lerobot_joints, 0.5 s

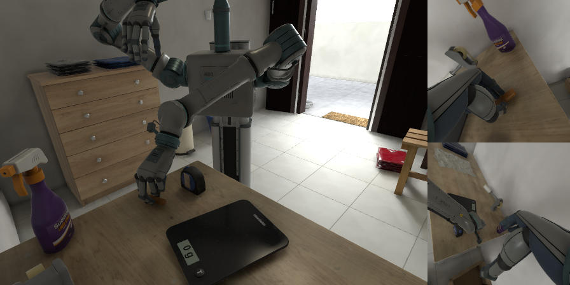R joints 155 52 75 113 76 106 -159, 416 -120 355, 0 0 -100, 100 9 0, 93, tips 15 -10 122, 21 103 119, 4 105 123, -13 105 119, -28 101 98. L joints 117 9 53 89 -89 -49 88, 596 -77 25, 3 -1 -100, -96 28 -3, 14, tips 16 -33 121, 23 -62 123, 6 -62 122, -8 -29 66, -17 -31 57. Torso joints 689. Camera 1074 223 429, -87 -24 -43, -24 97 -4
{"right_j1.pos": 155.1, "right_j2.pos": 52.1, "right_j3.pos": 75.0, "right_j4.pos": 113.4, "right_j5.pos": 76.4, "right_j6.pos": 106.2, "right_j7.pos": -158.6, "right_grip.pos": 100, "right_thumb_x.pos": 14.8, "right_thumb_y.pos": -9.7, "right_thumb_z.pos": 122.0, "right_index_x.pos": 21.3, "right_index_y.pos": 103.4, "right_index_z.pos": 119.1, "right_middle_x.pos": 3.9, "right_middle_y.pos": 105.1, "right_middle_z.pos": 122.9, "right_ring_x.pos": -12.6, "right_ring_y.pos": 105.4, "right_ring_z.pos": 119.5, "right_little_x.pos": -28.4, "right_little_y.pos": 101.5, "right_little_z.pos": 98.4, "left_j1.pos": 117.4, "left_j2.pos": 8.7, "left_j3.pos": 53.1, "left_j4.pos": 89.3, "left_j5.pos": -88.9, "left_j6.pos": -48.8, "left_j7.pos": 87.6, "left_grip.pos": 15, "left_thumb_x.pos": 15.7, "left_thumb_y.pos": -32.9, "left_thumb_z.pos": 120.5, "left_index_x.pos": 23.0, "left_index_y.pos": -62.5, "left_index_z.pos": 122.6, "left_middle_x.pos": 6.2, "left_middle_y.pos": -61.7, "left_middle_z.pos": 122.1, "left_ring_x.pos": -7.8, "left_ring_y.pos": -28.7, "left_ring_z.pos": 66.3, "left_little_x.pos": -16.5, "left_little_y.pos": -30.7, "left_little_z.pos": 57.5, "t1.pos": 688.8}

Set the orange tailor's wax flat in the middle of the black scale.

{"right_j1.pos": 155.1, "right_j2.pos": 52.1, "right_j3.pos": 75.0, "right_j4.pos": 113.4, "right_j5.pos": 76.4, "right_j6.pos": 106.2, "right_j7.pos": -158.6, "right_grip.pos": 100, "right_thumb_x.pos": 14.8, "right_thumb_y.pos": -9.7, "right_thumb_z.pos": 122.0, "right_index_x.pos": 21.3, "right_index_y.pos": 103.4, "right_index_z.pos": 119.1, "right_middle_x.pos": 3.9, "right_middle_y.pos": 105.1, "right_middle_z.pos": 122.9, "right_ring_x.pos": -12.6, "right_ring_y.pos": 105.3, "right_ring_z.pos": 119.5, "right_little_x.pos": -28.4, "right_little_y.pos": 101.5, "right_little_z.pos": 98.4, "left_j1.pos": 120.0, "left_j2.pos": 19.7, "left_j3.pos": 53.3, "left_j4.pos": 91.9, "left_j5.pos": -84.9, "left_j6.pos": -48.4, "left_j7.pos": 75.9, "left_grip.pos": 0, "left_thumb_x.pos": 16.3, "left_thumb_y.pos": -42.4, "left_thumb_z.pos": 117.6, "left_index_x.pos": 23.0, "left_index_y.pos": -57.9, "left_index_z.pos": 121.7, "left_middle_x.pos": 6.1, "left_middle_y.pos": -56.3, "left_middle_z.pos": 120.5, "left_ring_x.pos": -7.8, "left_ring_y.pos": -28.7, "left_ring_z.pos": 62.8, "left_little_x.pos": -16.0, "left_little_y.pos": -30.8, "left_little_z.pos": 58.0, "t1.pos": 688.8}
